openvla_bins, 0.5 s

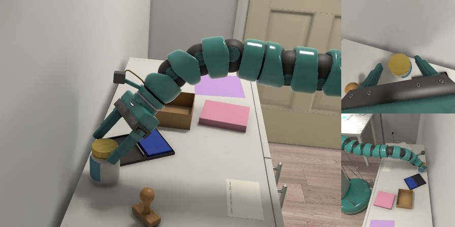R -140 70 968, -68 73 7, -43 -47 77, 88. Camera 644, 7 -86 -50

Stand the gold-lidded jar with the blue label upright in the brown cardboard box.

125 132 128 128 128 128 190
